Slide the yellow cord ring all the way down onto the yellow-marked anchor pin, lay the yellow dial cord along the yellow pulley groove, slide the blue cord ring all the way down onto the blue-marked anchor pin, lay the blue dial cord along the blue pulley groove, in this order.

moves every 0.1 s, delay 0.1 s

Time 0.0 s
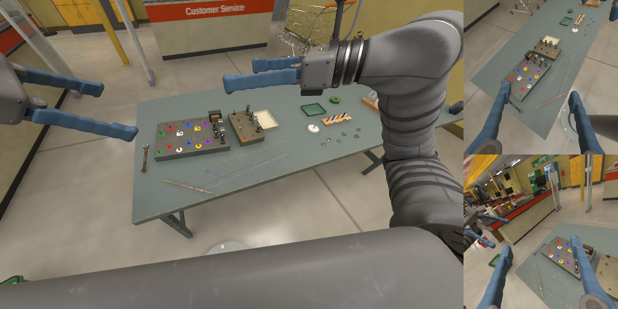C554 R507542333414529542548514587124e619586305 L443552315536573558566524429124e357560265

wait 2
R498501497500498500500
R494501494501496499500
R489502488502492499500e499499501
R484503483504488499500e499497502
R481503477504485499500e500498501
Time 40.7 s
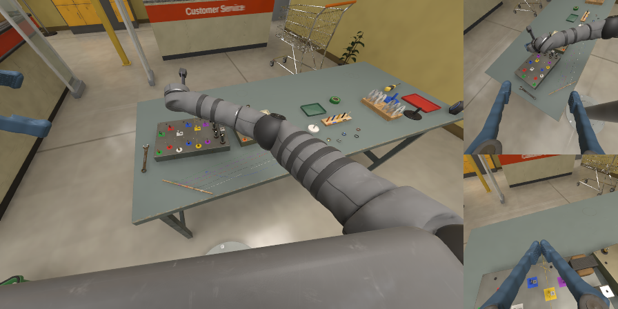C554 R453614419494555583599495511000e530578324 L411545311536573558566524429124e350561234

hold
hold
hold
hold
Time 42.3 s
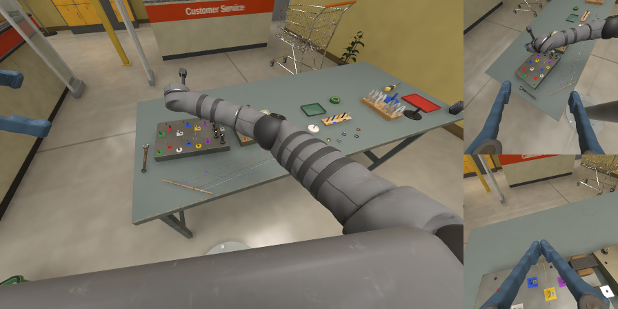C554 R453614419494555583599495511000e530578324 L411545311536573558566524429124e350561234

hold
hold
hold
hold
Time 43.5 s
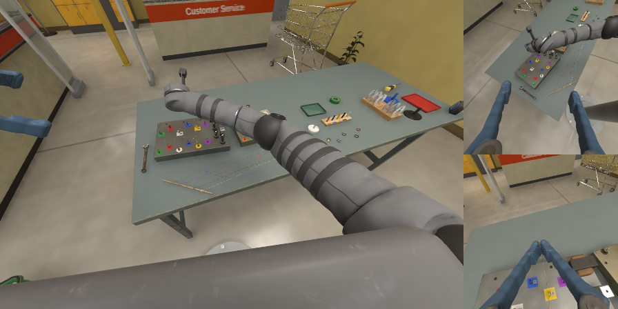C554 R453614419494555583599495511000e530578324 L411545311536573558566524429124e350561234

hold
hold
hold
hold
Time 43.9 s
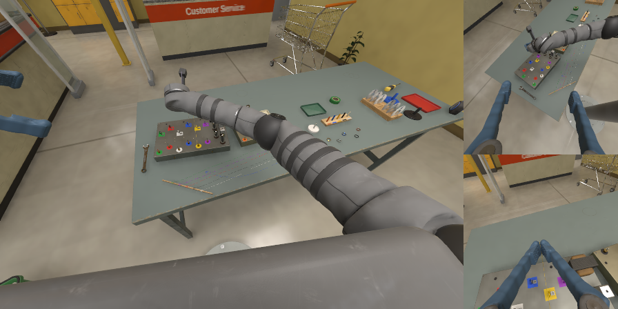C554 R453614419494555583599495511000e530578324 L411545311536573558566524429124e350561234

hold
hold
hold
hold
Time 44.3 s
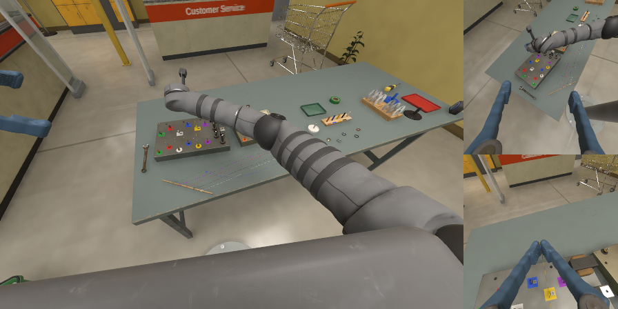C554 R453614419494555583599495511000e530578324 L411545311536573558566524429124e350561234

hold
hold
hold
hold
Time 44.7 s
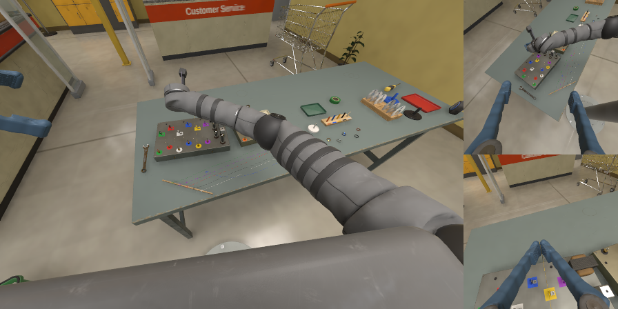C554 R453614419494555583599495511000e530578324 L411545311536573558566524429124e350561234

hold
hold
hold
hold
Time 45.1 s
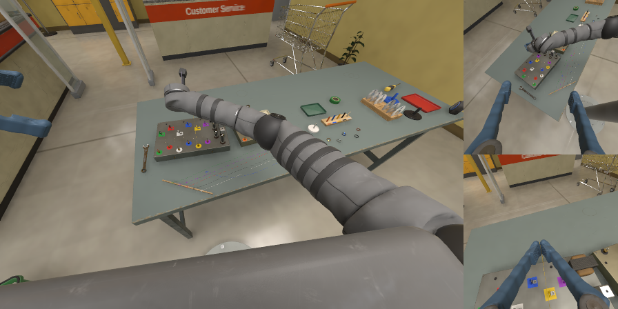C554 R453614419494555583599495511000e530578324 L411545311536573558566524429124e350561234

hold
hold
hold
hold
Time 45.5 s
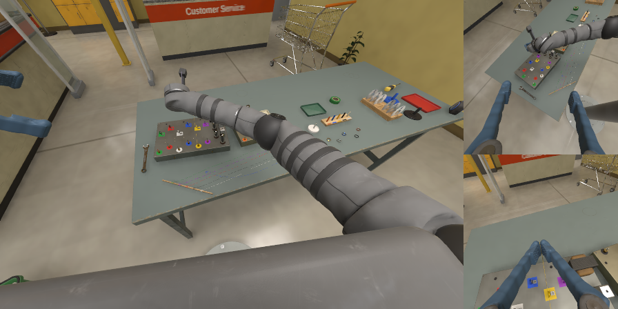C554 R453614419494555583599495511000e530578324 L411545311536573558566524429124e350561234

hold
hold
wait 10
R500503501
R500506503
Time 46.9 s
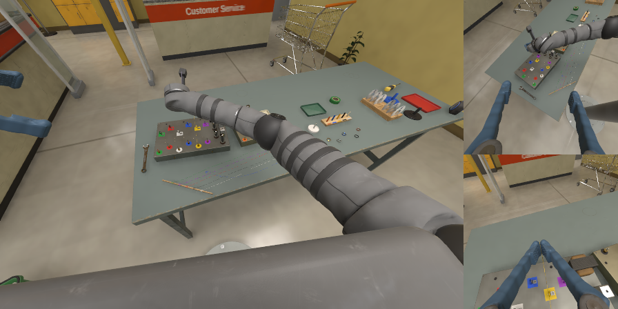C554 R453614419494555583599495511000e530578324 L411545311536573558566524429124e350561234

R500509503
R501510504
R500511504
R500513505
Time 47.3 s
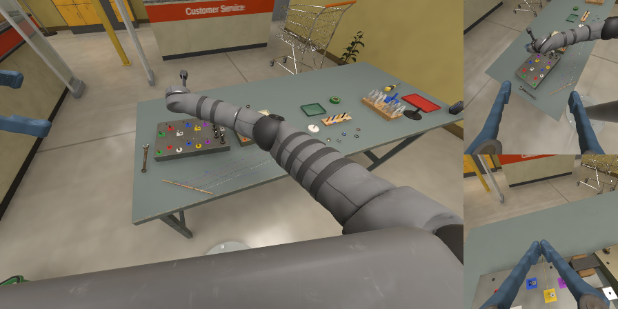C554 R453617420494556583599495511000e529579324 L411545311536573558566524429124e350561234

R499515506
R499516506
R499518506
R499520505
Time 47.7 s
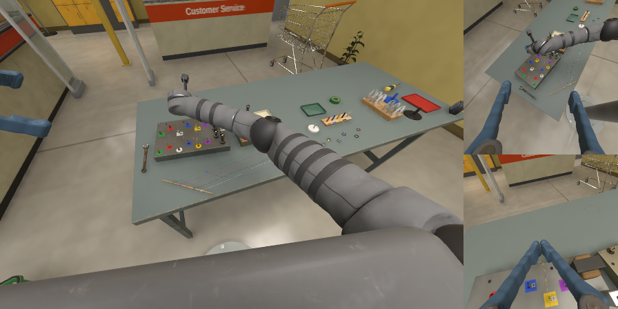C554 R453622422494556583599495511000e527579323 L411545311536573558566524429124e350561234

R498521504
R498521504500500501500
R500524504
R500527503
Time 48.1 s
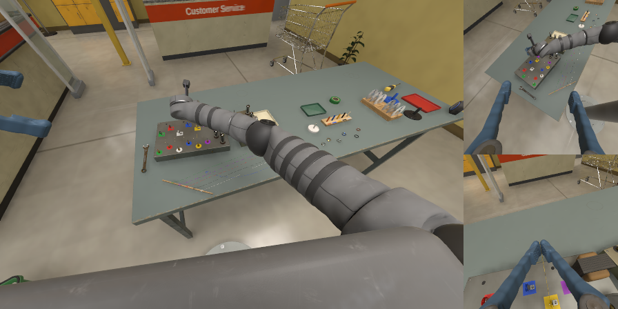C554 R453628423494556583599495511000e524581321 L411545311536573558566524429124e350561234

R500531502
R500531501
R500523500
hold
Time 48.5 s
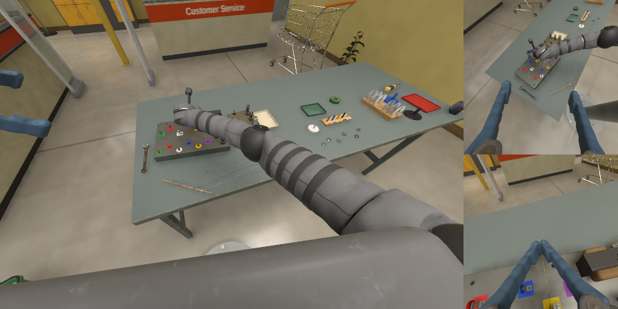C554 R453638424494556583599495511000e519583317 L411545311536573558566524429124e350561234

hold
hold
hold
hold
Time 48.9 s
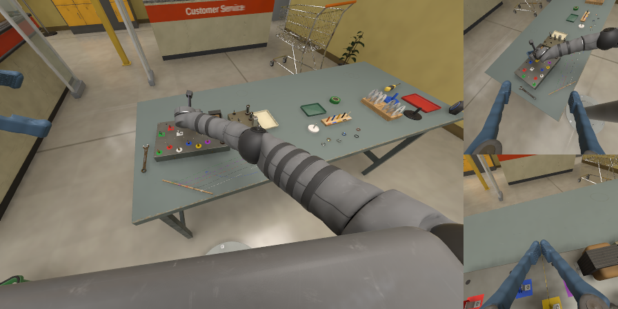C554 R452639424494555583599495511000e519583317 L411545311536573558566524429124e350561234

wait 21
R500500500500500500514
hold
hold
hold
hold
hold
hold
hold
hold
hold
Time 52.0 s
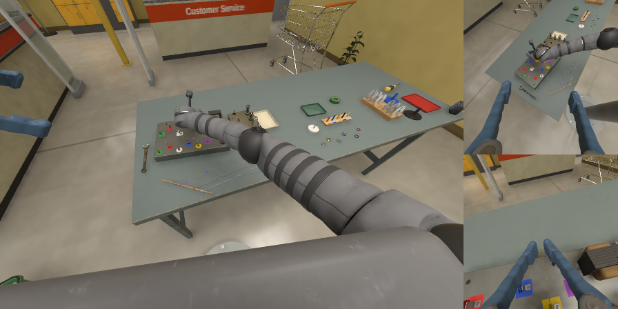C554 R453639424494555583599495511014e519583317 L411545311536573558566524429124e350561234

R500495500
R500487500
R501475498500500500521
R502464492e524492515
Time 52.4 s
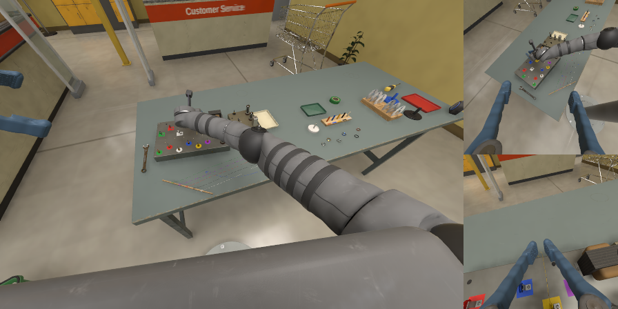C554 R452637424494555583599495511014e521583318 L411545311536573558566524429124e350561234

R503464490
R502475492
hold
hold
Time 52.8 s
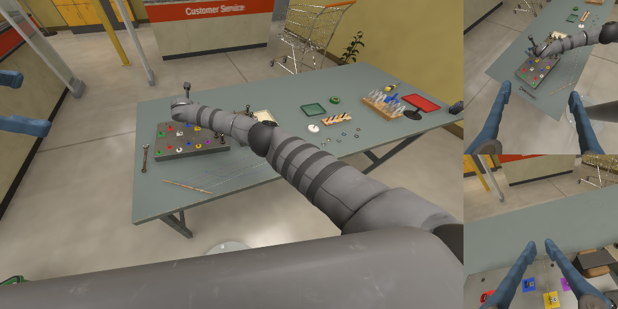C554 R453627421493555583599495511035e527581322 L411545311536573558566524429124e350561234

hold
hold
hold
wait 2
R505499477499502500500
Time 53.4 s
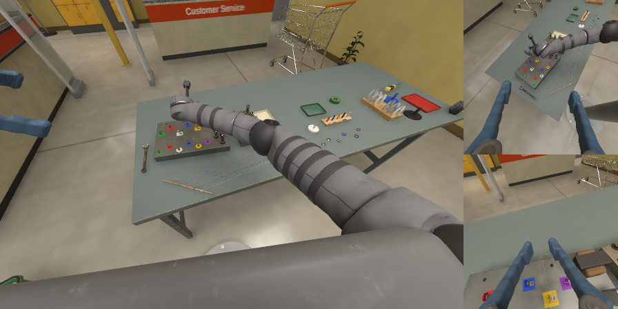C554 R453626421494555583599495511035e527581322 L411545311536573558566524429124e350561234

R510498454498504500500
R515497434497506501500
R518496427497506501500
R519496425496507501500
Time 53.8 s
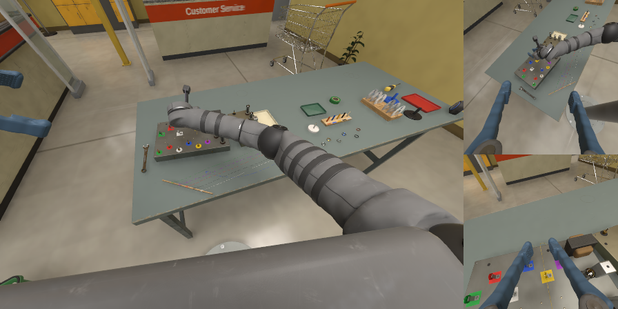C554 R456626404496558582600497507035e537590322 L410545311536573558566523429124e350562234

R520496425496507501500
R519496425496507501500
R519496425496508500500
R519498425496508500500e496546464
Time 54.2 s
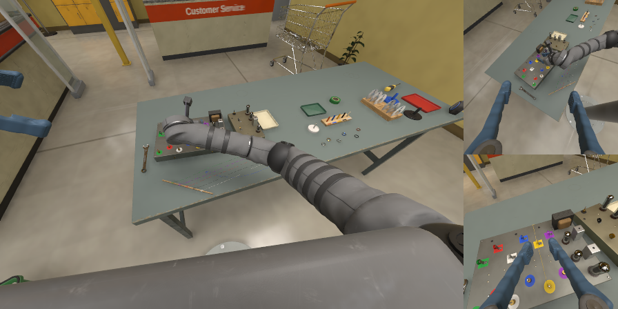C554 R462625381500561579600499500035e542603316 L411545311536573558566523429124e350562234

R518503426496508500500
R518515430497507500500
R517529434497507500500
R516542439497507500500
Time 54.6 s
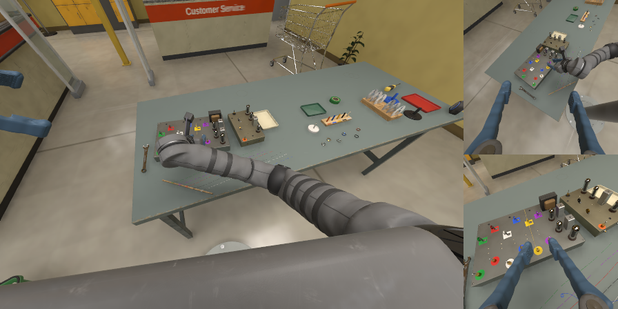C554 R467628358505564577600500494035e541618302 L411545311536573558566523429124e350561234

R514550442497506500500
R513553444497505500500
R512552448497505500500
R509538462
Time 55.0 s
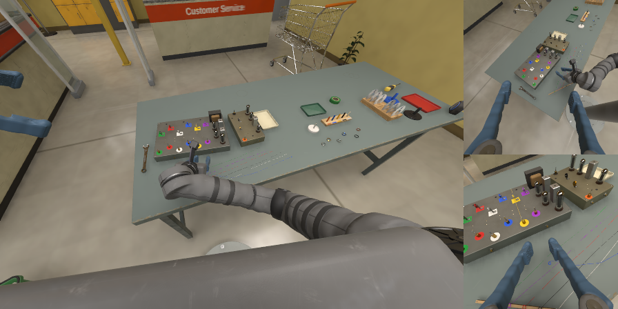C554 R472644341509566574599500488035e544629288 L411545311536573558566524429124e350561234

R505523478
hold
hold
hold
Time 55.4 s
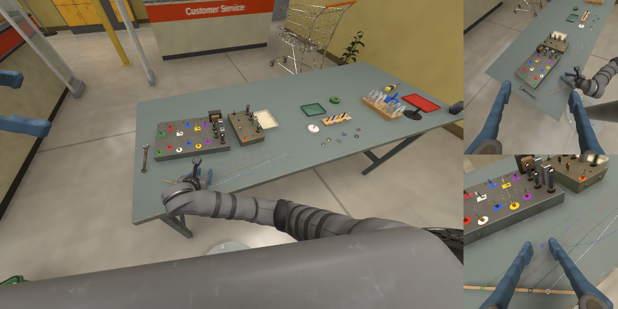C554 R473649335511567573599500486035e545632283 L411545311536573558566524429124e350561234

R500500500
R500500501500500500472
R501501504
R503502507500500499500
R504503509500500498500
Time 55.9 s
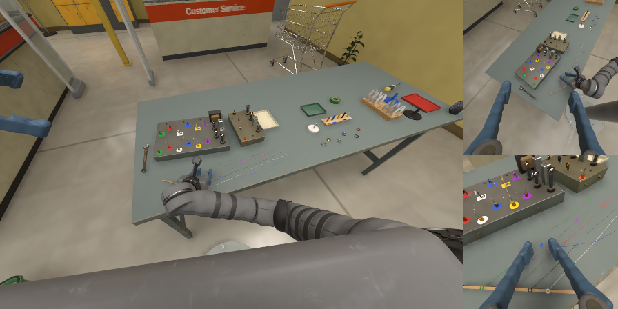C554 R473650336511567573599500486017e545632284 L411545311536573558566524429124e350561234

R504504510499500497500e502495510
R504504510499500497500
R504504510499500497500
R503505508
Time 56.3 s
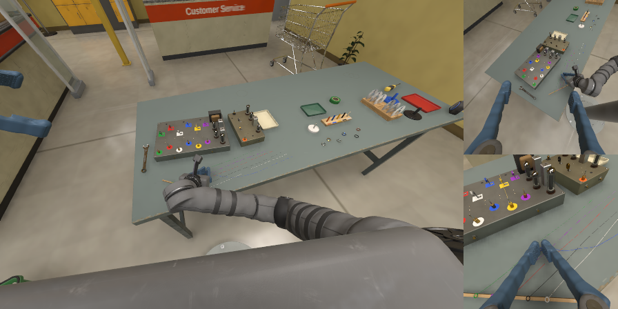C554 R474651339513567573599497486004e546630287 L411545311536573558566524429124e350561234

R502506505
R500506502
R499505501
R498504501
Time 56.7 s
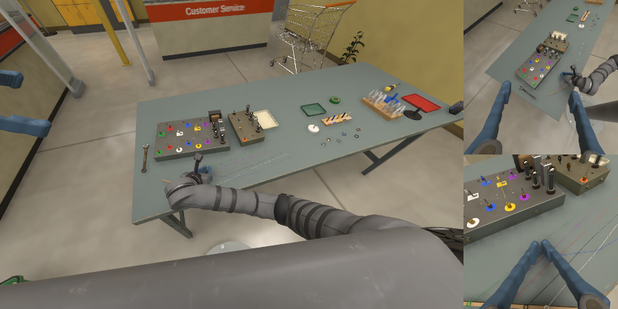C554 R475653340514568572599495486004e546630288 L411545311536573558566524429124e350561234

R496504501
R495504501
R495504501
hold
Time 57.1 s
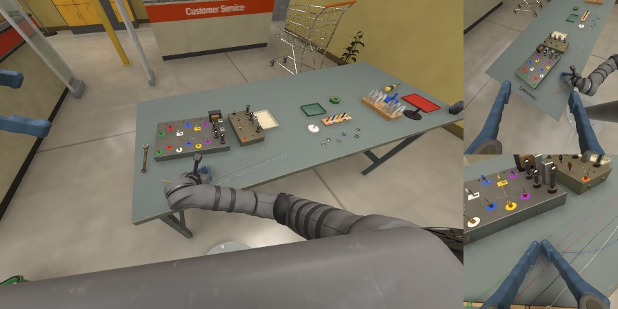C554 R474653341514567573599495486003e545629288 L410545311536573558566524429124e350561234

R497503500
hold
hold
hold
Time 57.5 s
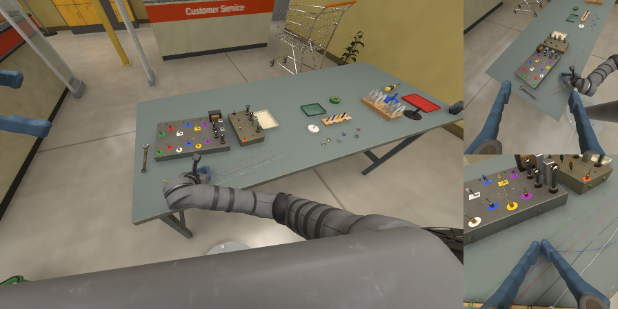C554 R473653341513567573599495486002e545629289 L411545311536573558566524429124e350561234

hold
R498504499500500503500
R497505500501500506500
hold
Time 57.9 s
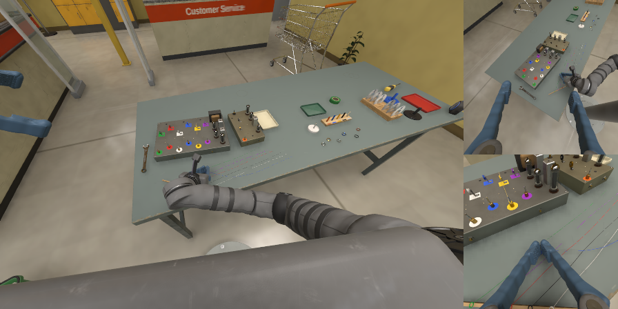C554 R473653341512567573599498486001e546629289 L411545311536573558566524429124e350561234

R498505499500500504500
hold
hold
R499505499
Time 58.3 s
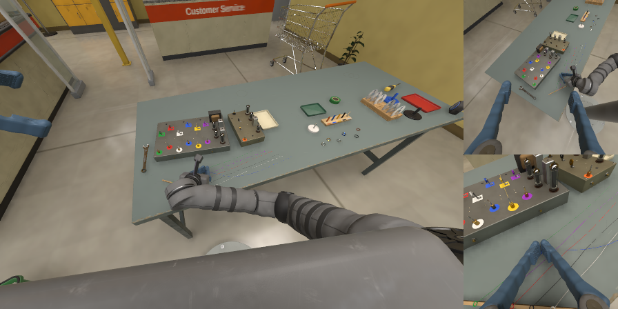C554 R472653341510567574599501486001e547629290 L411545311536573558566524429124e350561234

hold
hold
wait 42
R498505499
R497505500
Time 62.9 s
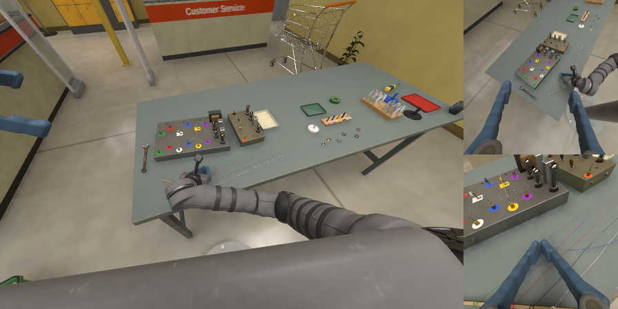C554 R472653341510567574599501486001e547629289 L411545311536573558566524429124e350561234

hold
R497505500
hold
hold
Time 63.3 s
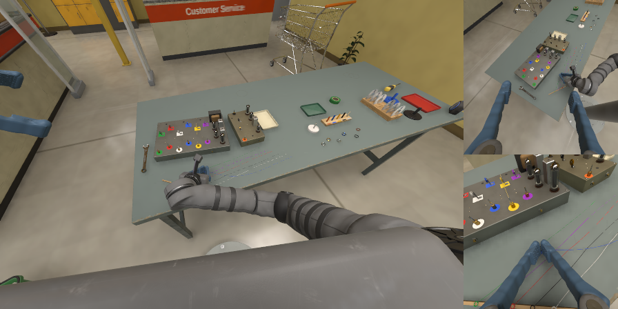C554 R472653341510567574599501486001e546629290 L411545311536573558566524429124e350561234

R499502500 L479495498
R499496500 L458490495
R498475499500498501500 L440486493
R495452497501496501500 L434485491
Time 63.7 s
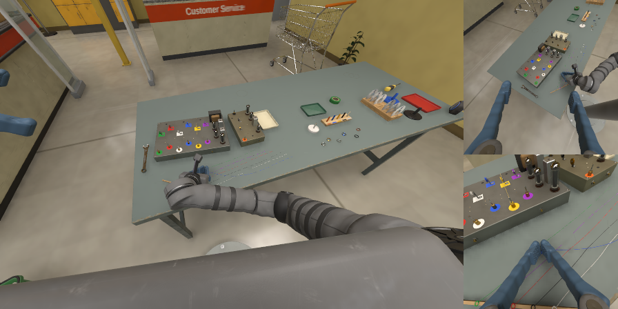C554 R472652341510567573599501486001e546629289 L401543310537573558566523429124e350563232

R486436495502491501500 L433485491
R475431494503486501500e478490508 L435486491
R467431494504481501500 L452489494
R462431494505479501500
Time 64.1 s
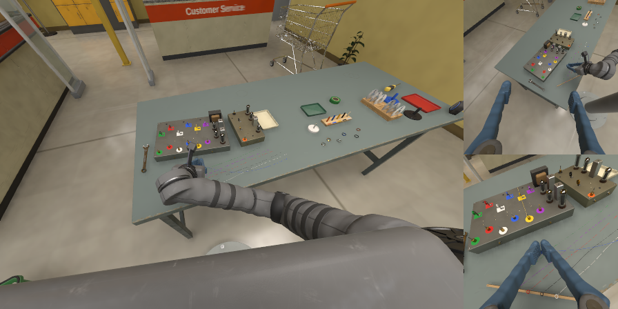C554 R465631339499566575600503499001e540627291 L381538307537573558566523429124e350563228

R461432494505478501500 L489497498
R460432494505477502500
R460432494505477502500
R460432493505476502500e482462533
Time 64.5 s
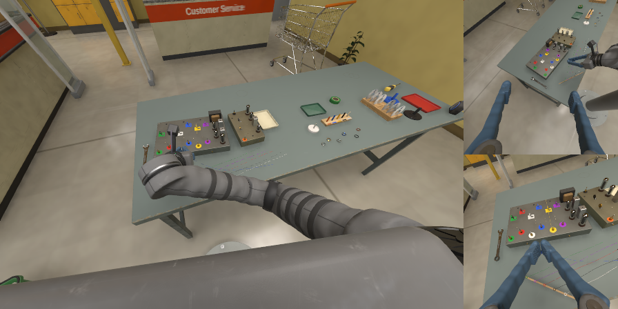C554 R453610338479562576597504524001e533619298 L378537307536573558566523429124e350562227

R460432493505476502500
R460432493505476502500
R460432493505477502500
R460431492505477502500
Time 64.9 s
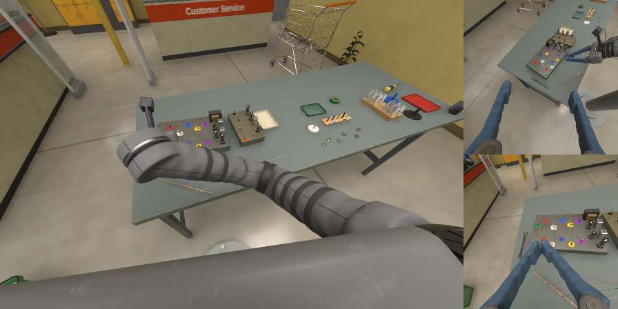C554 R440589336459557571588503548001e527605309 L378537307536573558566524429124e350561227

R460432492505476502500
R460433492505476502500e496437534
R458440494505477502500e498440530
R457453497504479502500e502443526
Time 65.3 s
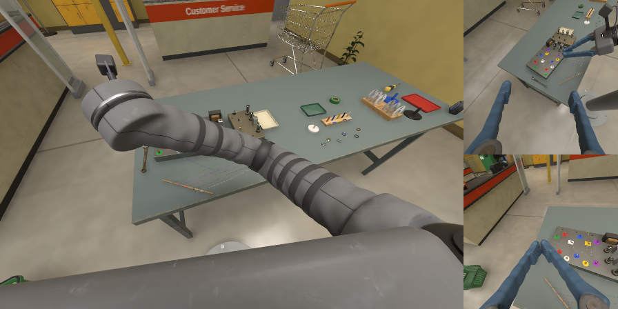C554 R427568333442553562573501568001e524587318 L378537307536573558566524429124e350561227

R465490503502488501500e506465517
R475527509500497500500
R485557514499505499500
R489571515498509499500
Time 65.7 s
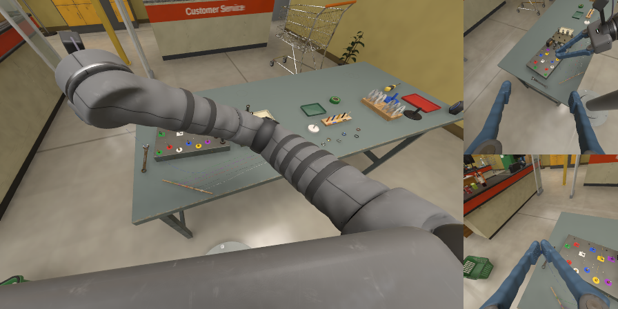C554 R418570335438553558568500573001e525580322 L378537307536573558566524429124e350561227

R491576515498511498500
R492577516497512498500e498532485
R492577516497512498500
R492576516497511498500
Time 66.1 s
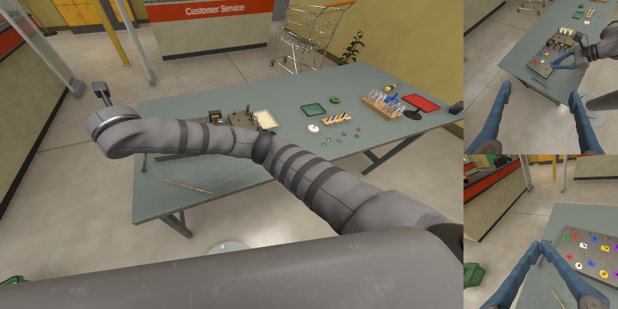C554 R415594340446556563576501564001e525590317 L378537307536573558566524429124e350561227

R491574521499510498500
R490569529500508499500
R488561540502505501500
R487553550503502503500
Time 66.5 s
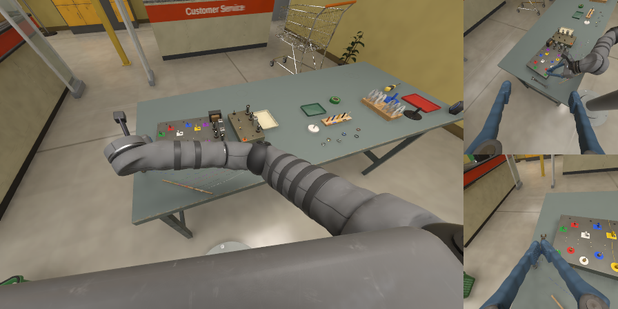C554 R412616348454557568582500557001e523595314 L378537307536573558566524429124e350561227

R487547558505500504500
R489543562505499504500
R499538563505500502500e499498500
R513531562504502500500e502500501
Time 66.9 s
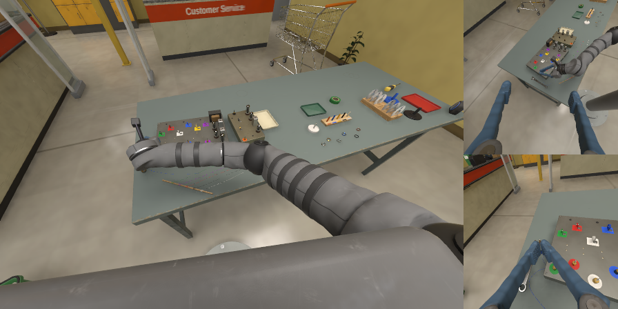C554 R408630367452552571583500556001e522593314 L378537307536573558566524429124e350561227

R534520554503507496500
R552510545501511493500
R565503537499513490500
R570499533498515489500
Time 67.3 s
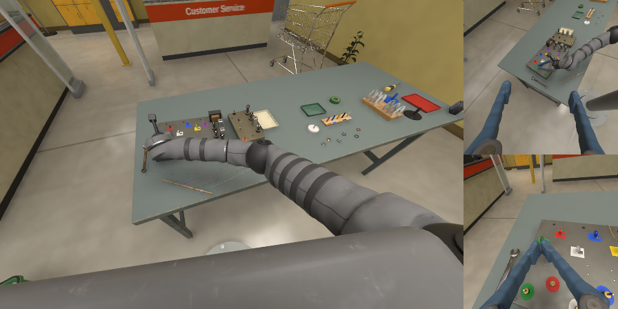C554 R421635382462553576587494548001e528594316 L378537307536573558566524429124e350562227

R573498531498515488500
R571497528498515487500
R560497515499512484500
R544498499500508480500
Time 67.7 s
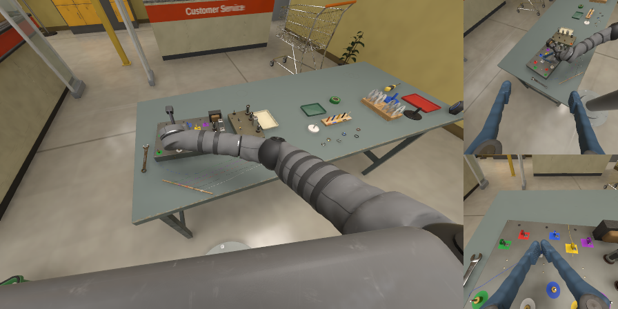C554 R443635391481559579592482535001e536595319 L378537307536573558566524429124e350562227

R524498480501503477500
R509499468502499475500
R499499460502496474500
R495500458502495475500
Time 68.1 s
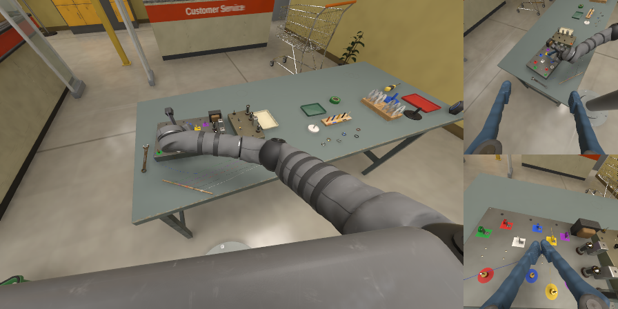C554 R449635383497560580585460534001e534596317 L378537307536573558566524429124e350562227

R496499468501497481500
R497499481
R498499493500500495500
hold
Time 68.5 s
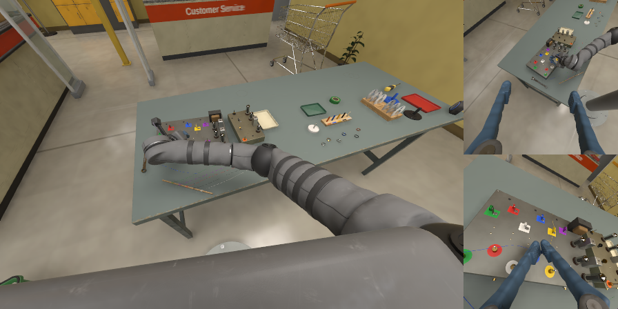C554 R448634375504559580576446536001e528598314 L378537307536573558566524429124e350561227

hold
hold
R492484486499498505500
R483467472497496510500
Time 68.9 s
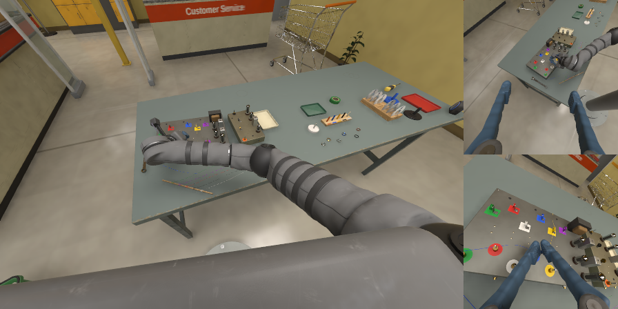C554 R447634375504559580576446536001e528598314 L378537307536573558566524429124e350562227

R476452461496494514500
R474446457496493516500 L500500500
R473444457496493517500e495500498
R473444456496493517500
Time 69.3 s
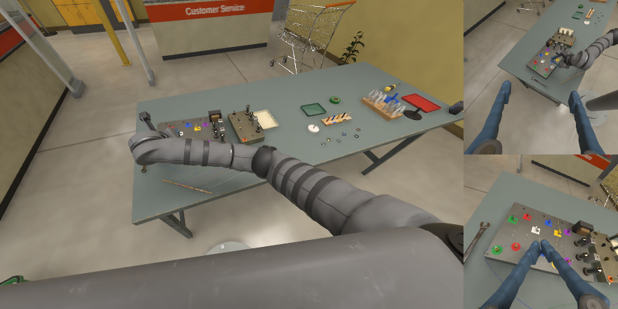C554 R440618362488562577581461544001e528599313 L378537307536573558566523429124e350562227

R472444456496493517500
R472445455496493516500
R473445455496493516500
R472445455495493516500
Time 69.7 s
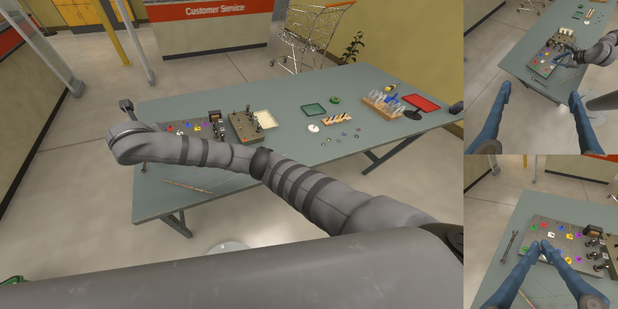C554 R431601348471562573583478552001e523598311 L378537307536573558566523429124e350562227

R471448457495493517500e481489496
R470457460495493517500e489476508
R475489477496496514500e504476517
R482525497497499509500e516488516
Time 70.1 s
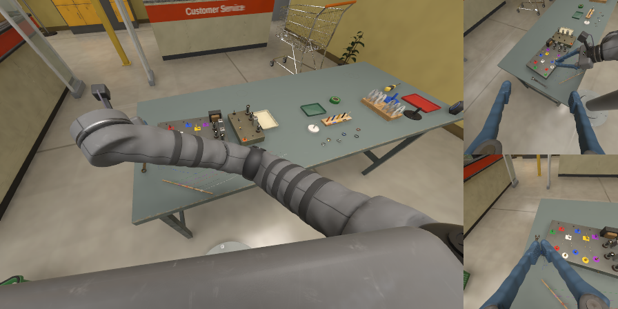C554 R422587335455558567581496558001e519593312 L378537307536573558566524429124e350562227

R489554514498502504500
R493567523499503501500
R495571527499503500500
R495571530499503500500
